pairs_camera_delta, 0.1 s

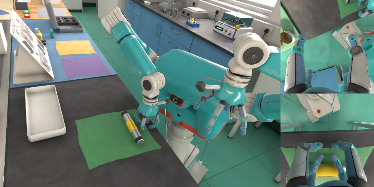R 22 134 857, -12 82 56, -34 49 -80, 34, tips 0 -24 122, 23 0 121, 0 22 122, -23 0 121. L 230 73 587, -12 82 56, -75 -45 49, 126, tips 0 73 123, 73 0 123, 0 -73 123, -73 0 123. Base. Camera 605, 12 -82 -57

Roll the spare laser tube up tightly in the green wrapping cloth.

R: position x=+0 y=+2 z=+2 grip=+8 thumb thumb_x=+0 thumb_y=-3 thumb_z=+1 index index_x=+5 index_y=+0 index_z=+2 middle middle_x=+0 middle_y=+5 middle_z=+2 ring ring_x=-5 ring_y=+0 ring_z=+2 | L: position x=+0 y=+0 z=+0 | base forward=+0 left=+0 turn_left=+0.0
